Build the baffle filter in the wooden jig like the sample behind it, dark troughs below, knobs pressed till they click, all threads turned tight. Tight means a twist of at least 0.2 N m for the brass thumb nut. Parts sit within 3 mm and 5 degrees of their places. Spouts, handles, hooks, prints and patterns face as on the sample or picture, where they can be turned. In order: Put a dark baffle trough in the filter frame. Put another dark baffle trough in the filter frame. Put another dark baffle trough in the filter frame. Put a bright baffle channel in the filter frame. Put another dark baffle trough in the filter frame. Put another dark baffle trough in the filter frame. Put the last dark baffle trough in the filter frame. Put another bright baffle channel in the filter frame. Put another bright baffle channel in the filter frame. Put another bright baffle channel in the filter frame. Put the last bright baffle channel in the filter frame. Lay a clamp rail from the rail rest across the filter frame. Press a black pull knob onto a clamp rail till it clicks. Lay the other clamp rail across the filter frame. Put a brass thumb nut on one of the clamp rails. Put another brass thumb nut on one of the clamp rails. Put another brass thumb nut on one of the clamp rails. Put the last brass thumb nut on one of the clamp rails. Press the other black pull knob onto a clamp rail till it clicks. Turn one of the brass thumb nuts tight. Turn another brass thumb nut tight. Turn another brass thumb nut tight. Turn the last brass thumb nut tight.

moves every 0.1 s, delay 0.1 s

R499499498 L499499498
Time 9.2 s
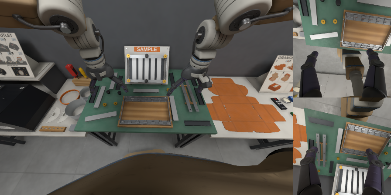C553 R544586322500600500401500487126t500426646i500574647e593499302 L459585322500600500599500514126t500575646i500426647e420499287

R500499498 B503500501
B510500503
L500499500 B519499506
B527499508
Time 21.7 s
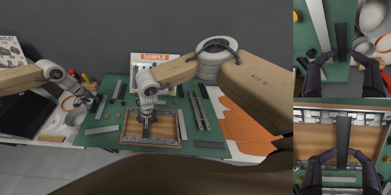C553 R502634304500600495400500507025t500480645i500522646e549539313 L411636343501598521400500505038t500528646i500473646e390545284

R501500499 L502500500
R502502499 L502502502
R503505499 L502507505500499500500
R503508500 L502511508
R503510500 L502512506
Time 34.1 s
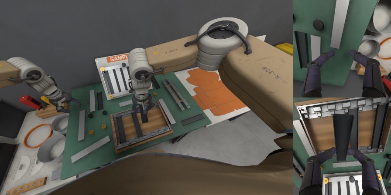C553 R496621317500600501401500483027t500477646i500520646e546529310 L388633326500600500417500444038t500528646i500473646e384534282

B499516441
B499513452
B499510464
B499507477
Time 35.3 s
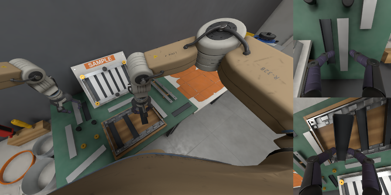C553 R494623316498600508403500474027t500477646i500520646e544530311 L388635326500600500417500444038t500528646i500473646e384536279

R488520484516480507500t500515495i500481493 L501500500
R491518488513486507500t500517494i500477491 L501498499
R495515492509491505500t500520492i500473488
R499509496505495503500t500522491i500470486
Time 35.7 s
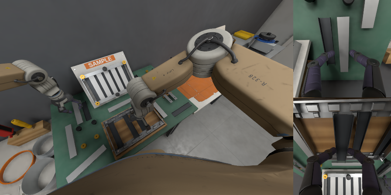C553 R489631311485595526414500450026t500478645i500520646e541535310 L388637327500600500417500444038t500528646i500473646e385537280

R500503498502498502500t500516494i500477491
Rt500511496i500484495
hold
hold
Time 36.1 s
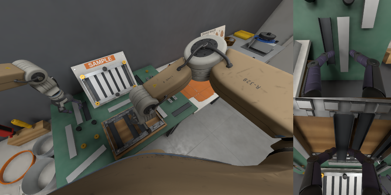C553 R488634310480593530416500446026t500478645i500521646e540538310 L388636327500600500417500444038t500528646i500473646e385537280

hold
hold
R502499499 L500500499
R502501499 L498503500500501500500
R501505498 L496507501
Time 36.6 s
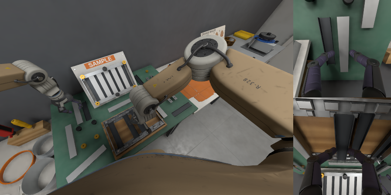C553 R488634310480593530416500446027t500478645i500521646e541538310 L388637327500600500417500444038t500528646i500473646e385537280

R501508498 L495509501500501501500e506514505
R501510498e501514499 L496511500
R501510499e503515500 L499510499
R500507500e503513500 L501508499
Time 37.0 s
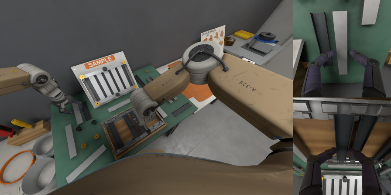C553 R488638310481593530416500446027t500478645i500521646e541541310 L385642328500600500416500445038t500528646i500473646e386541281

R500505501501500500500e500508499 L502507499500500500500t500496500i500505500
R500503501 L501503499
R500502500502500501500 L501501499t500496500
R501501499503500502500 Lt500496500i500504500
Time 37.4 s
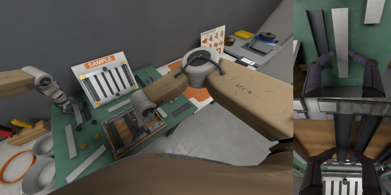C553 R487640310481593531416500446027t500478645i500521646e541545309 L385644328500600500416500445031t500524646i500477646e387543282

R502501498503500502500t500508498i500487496 L502498498t500499500i500500501
Rt500503499i500496499 L502495498t500492498i500514496
R501500499501500501500t500499500i500501500 L502493498t500482493i500528488
R501499499t500497500i500503500 L503487499t500474488i500538479
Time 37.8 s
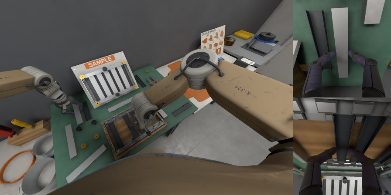C553 R487641310479592534416500446028t500477646i500521646e541546309 L386644328500600500416500445027t500523646i500479647e387543282

R501498499t500497500i500504500 L507482498i500536481
R501495499 L521475494t500474488i500537481
R501492499i500504501 L536473487499499499500
R501487499 L550474480
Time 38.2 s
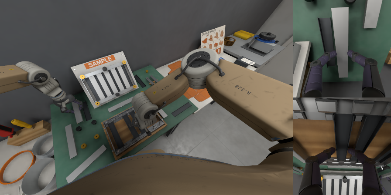C553 R487640310478591534416500446034t500474646i500524646e541546309 L391637327500600500416500445025t500522645i500480646e385539280

R503484499i500502500 L557480475498498499500
R509483502499504499500t500499500 L561483473
R517485505497511498500i500502500 L562486473498498499500e513494510
R530488509495520498500t500499500 L564489475
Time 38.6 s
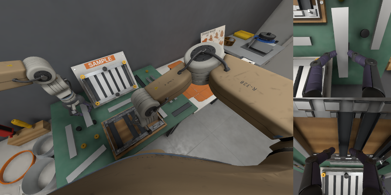C553 R489635311480592534414500449036t500473646i500526647e542542310 L414629317501600499418500443025t500521645i500480646e384535280

R544493512493528497500i500501500e521492509 L566492478498499499500
R551497515492532497500e525487510 L567497485498500498500e538498524
R554500516491534498500e529488509 L568501489498501498500e547498526
R554501516491535499500 L568503493498502499500e553503524
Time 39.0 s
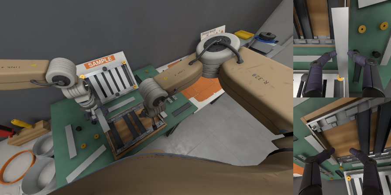C553 R507632316496596529401500486038t500473646i500527647e549538313 L440627310502600497418500443025t500521645i500480646e395533288

R554501516491535500500 L567505495499502499500e554509520
R554501516492534501500 L564506496499502499500e554511515
R555501516492534502500 L561506496499502499500e554509510
R552501515492533504500 L551506496499501499500
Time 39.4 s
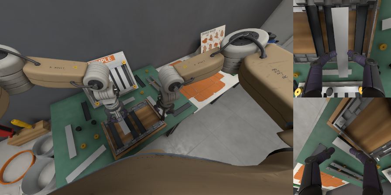C553 R529633323506599516407500536038t500472646i500527647e567536316 L467630308502600494417499445025t500521645i500480646e417536296

R550501514493532504500 L541506496500501498500
R547502513494530504500 L525505497
R542503512495527505500 L512502498
R531503509496521504500 L503500499
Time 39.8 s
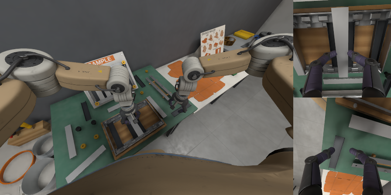C553 R549635329504600504431500573038t500472646i500527647e588538314 L481633307504600494416500446025t500521645i500480646e432539297

R522503506497515503500
R511501503499507501500
hold
hold
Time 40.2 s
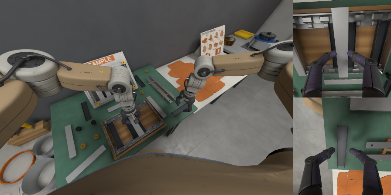C553 R557637331500600500445500584038t500472646i500527647e598539310 L482633307504600494416500446025t500521645i500480646e433540297

R499499498500500500500
hold
hold
R499498499
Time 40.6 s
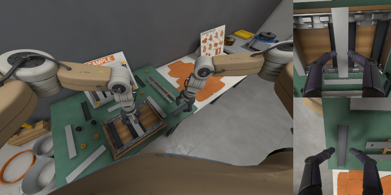C553 R558637331500600500445500584038t500472646i500527647e599540310 L482633307504600494416500446025t500521645i500480646e433540297

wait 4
R497498499 L497499499
R496498499
hold
R499498498
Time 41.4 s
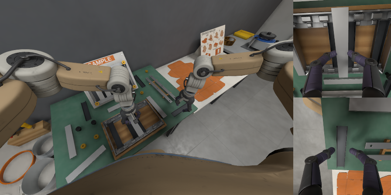C553 R557637331500600500445500584038t500472646i500527647e598540311 L481633307504600494416500446025t500521645i500480646e432540297

hold
hold
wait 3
R501500500 L499499498
R504502501 L499501498
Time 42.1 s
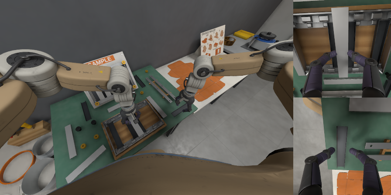C553 R557636331500600500445500584038t500472646i500527647e598540311 L481633307504600494416500446025t500521645i500480646e433540297

R509505503 L499504498
R512509505 L499506498501501501500
R510512504 L499507498
R506513502t500504500i500495500 L499508498
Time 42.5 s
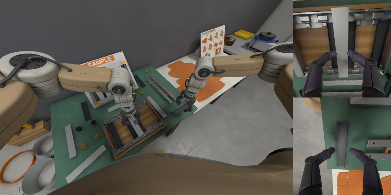C553 R560639333500600500445500584038t500472646i500527647e599541310 L481635307504600494416500446025t500521645i500480646e433541297

R502511500501500500500 L498507499
R500508499t500504500i500495500 L497505500
R499503499t500504500i500495500 L498503500502500501500
Rt500499500i500495500 L499502500503500502500
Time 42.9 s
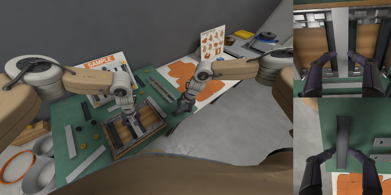C553 R562644334500600500445500584031t500476646i500523647e599544310 L481638307503600494415500447025t500521645i500480646e433543297

R499498498t500509497i500486495 L499502499504500502500
R499497498t500519493i500473488 L499502499504500502500t500480492i500529487
R499493499t500528488i500464480 L499502499503500502500t500493498i500511497
R498489499500499500500i500465481 Lt500501500i500499500
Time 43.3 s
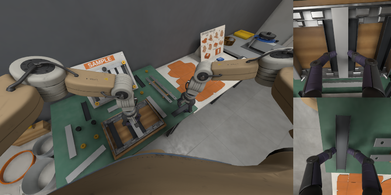C553 R562644334500600500445500584026t500477646i500520646e599544310 L481640307500600499415500447025t500522645i500480646e435544297

R492485498500495500500t500527488i500464481 Lt500503500i500497500
R485481496499489499500 L499498499501500500500t500503500i500497500
R473481494498479498500 L499496498
R462481492497470498500 L499493498
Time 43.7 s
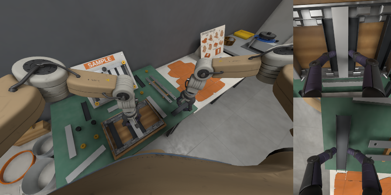C553 R559639333500600500439500580025t500478645i500520646e598541310 L481640307499600501415500447031t500525645i500477646e436544297

R456484490497465498500 L499489498i500498500
R454485489497463498500e453488511 L498487499t500501500i500498500
R454487489497463498500e450488509 L494485500i500498500
R454489490498463498500e449490505 L486484501502500501500t500502500
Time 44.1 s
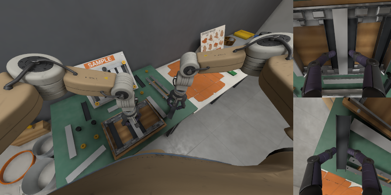C553 R543633330504600497410505544025t500478645i500520646e583537315 L481637307499600501415500447034t500526645i500475646e435542297

R454492490499464497500e447493501 L470487505504500503500t500501501i500499500
R454494489499465497500 L453490510506500504500t500501501i500499500
R455497488499466497500 L441494513507500505500e460489498
R456498489500467497500 L436496514508500505500e456489494
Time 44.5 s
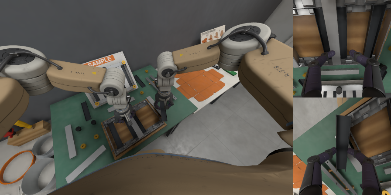C553 R524630326510599498401510493025t500478645i500520646e561533316 L469632310496600506415500447037t500527646i500473647e426537297

R463502490500471498500 L435499513507500505500e456493491
R471504492500476498500 L436500513507500505500e456496488
R481504494500484499500 L436502513508500505500e455499484
R491502497501492500500 L437502512508500505500e458500483
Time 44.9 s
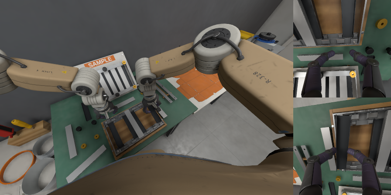C553 R509631323514599502413513453025t500478645i500520646e543533311 L443632316490598516415500447038t500528646i500473647e408534294

R497500498 L437502513507500505500e460499480
L440503513507500505500
L446505513507499505500
L452507512507499505500e472515479
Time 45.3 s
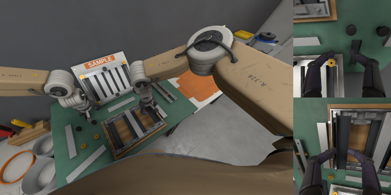C553 R506632322514599504417514446025t500478645i500520646e541533310 L417633323484595526415500447038t500528646i500473647e391533285

L463507510505500504500
L476506507504500503500
L489502504
hold
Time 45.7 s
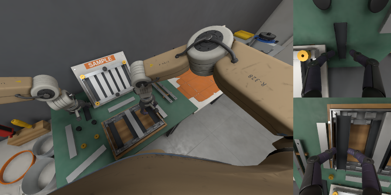C553 R506632322514599504417514447025t500478645i500520646e541533310 L401636327478592533416499446038t500528646i500473647e383537278

L502498499
R501499499500500499500
R501499499
hold
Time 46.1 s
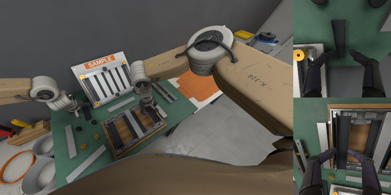C553 R506632322514599504417514447025t500478645i500520646e540533310 L400637328478591534416499446038t500528646i500473647e382538278

hold
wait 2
R502498499 L502498499
R504499499 L503498499
hold
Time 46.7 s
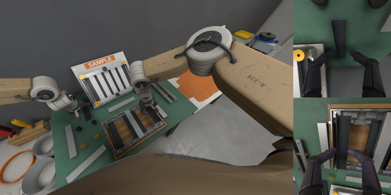C553 R506632323515599503417514447025t500478645i500520646e540533310 L400637328478591534416500446038t500528646i500473647e382538278

hold
hold
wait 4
R501500499 L502500500
R501502499 L502502501
